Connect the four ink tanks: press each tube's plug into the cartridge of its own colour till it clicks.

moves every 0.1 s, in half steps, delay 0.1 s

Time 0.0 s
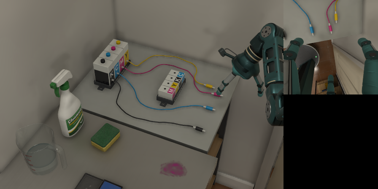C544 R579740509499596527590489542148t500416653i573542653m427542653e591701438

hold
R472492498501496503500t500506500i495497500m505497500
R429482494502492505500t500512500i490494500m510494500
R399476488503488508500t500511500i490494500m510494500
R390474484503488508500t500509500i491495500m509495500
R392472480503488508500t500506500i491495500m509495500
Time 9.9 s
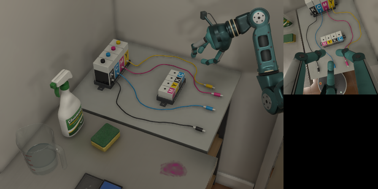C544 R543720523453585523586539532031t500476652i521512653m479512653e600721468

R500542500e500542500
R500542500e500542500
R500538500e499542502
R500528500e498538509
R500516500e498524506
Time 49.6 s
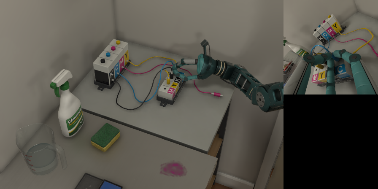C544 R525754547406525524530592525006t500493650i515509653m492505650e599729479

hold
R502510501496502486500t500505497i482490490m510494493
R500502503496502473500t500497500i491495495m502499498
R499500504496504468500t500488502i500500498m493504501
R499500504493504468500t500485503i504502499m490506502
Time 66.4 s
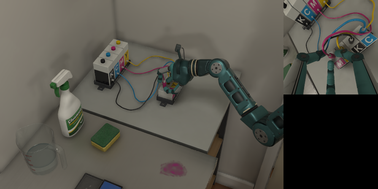C544 R513753525452581533583554489026t500478653i518510652m481511652e592740455

R497492503477500468500i503501501
R495494503477498468500i502501501
R493494505477498468500i500500501
R495494503477498468500i499500500
R493492505477498468500
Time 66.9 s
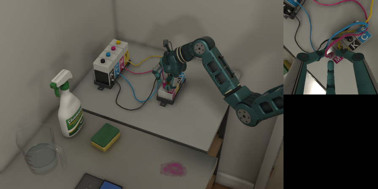C544 R513752525479597514595523481028t500478653i519511653m481511652e579730468

R495494503479498469500
R496496502487500481500
R500498500495500493500
hold
hold
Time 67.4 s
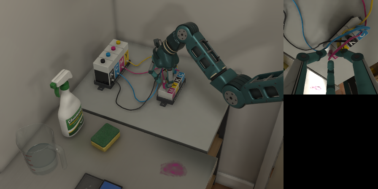C544 R513751526500600500598500480027t500478653i519511653m481511652e570719476

Rt500503500i497498500m502499500
Rt500506500i495497500m504498500
Rm504498500
Rt500506500i495497500m504498500
Rt500506500i495497500m504497500
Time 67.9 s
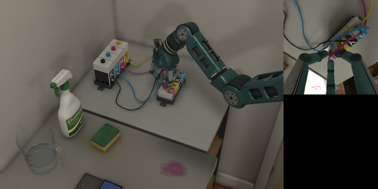C544 R513751526499600500598501480019t500483653i515509653m484509652e570719476

Rt500506500i495497500m504497500
Rt500500499i495497500m505497500
Rt500499499i499499499m505497500
Rm505497500
Rm505497500
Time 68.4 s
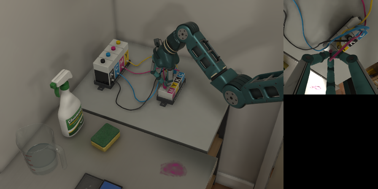C544 R513750526499600500598501480008t500487652i510506653m490506653e570719476

Rt500506497i491495495m507496495
Rm505497496
hold
Rt500505498m504498498
Ri493496497
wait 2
R501508498t500506497i492495496m505497497
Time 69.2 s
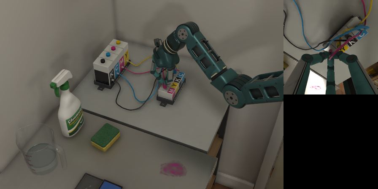C544 R513750525499600500598501480002t500488652i508505652m495503651e570719476

R502512494t500507497i491495495m506497496
R504520493t500506497i492496496m504498497
R502526494t500505498i493496497m503498498
R504530495
R501534496
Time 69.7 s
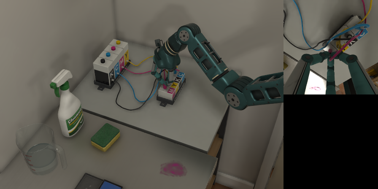C544 R514751525498600501598502480002t500488652i508505652m495503650e571720476

R501534496
hold
hold
hold
R501540496
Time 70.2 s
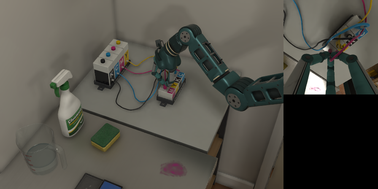C544 R514751525498600502598503480002t500488652i508505652m495503650e571721475

R501546496
hold
hold
R503528497498500499500
R501518498499500502500t500498499i501500499m496502500
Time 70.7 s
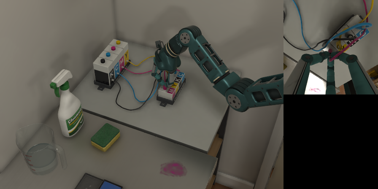C544 R514752525497600502598503480002t500488652i508505651m495503650e572721475

R500510497t500486501i513508501m484509503
R498498499498500499500t500478501i522513502m476514503
R500478500505500504500t500479501i523513502m479512502
R503454500509500511500t500489500
R510434498516498516500i506503500
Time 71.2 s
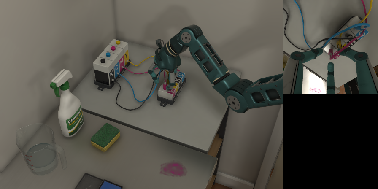C544 R514750525495600504598506480049t500465653i528516653m473516653e572723474

R517420499522496521500
R528430500525490523500
R538448501526484522500
R548470502524480521500
R558484502521476518500
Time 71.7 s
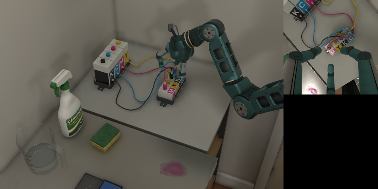C544 R520732525474594524596528493056t500464653i532518653m469518653e579728472

R564494505518470515500
R567496507515468513500
R567498507515468513500
R566498506514468512500
R557498504511472509500
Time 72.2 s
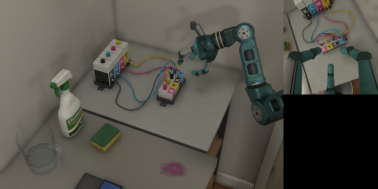C544 R537731526454584529588540524056t500464653i532518653m469518653e594734470

R544498503509478508500
R524500502505486504500
hold
hold
hold
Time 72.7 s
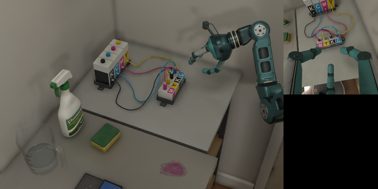C544 R544730527446580526582542538056t500464653i532518653m469518653e601735471

hold
hold
hold
hold
hold
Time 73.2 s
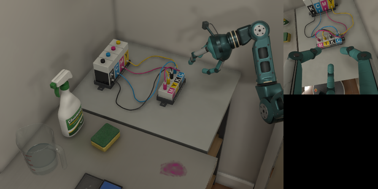C544 R544730527447580526582542538056t500464653i532518653m469518653e601735471

hold
hold
hold
hold
hold
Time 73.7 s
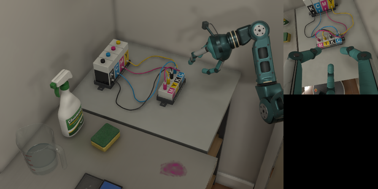C544 R544730527447581526582542538056t500464653i532518653m469518653e601735471

done
